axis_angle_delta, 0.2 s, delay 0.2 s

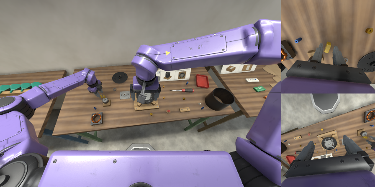R 359 -19 311, 0 0 -100, 0 100 0, 94. L 539 326 56, 0 1 -100, 97 -26 0, 34. Base. Head 0 57. Camera 120 0 714, 54 0 -84, 0 -100 0

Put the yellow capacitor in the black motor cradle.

right position: 0.0 0.0 0.0
left position: -0.1 -0.1 -0.3; rotation: -0.89 0.07 -0.46 0.1
head: 0.0 -0.1
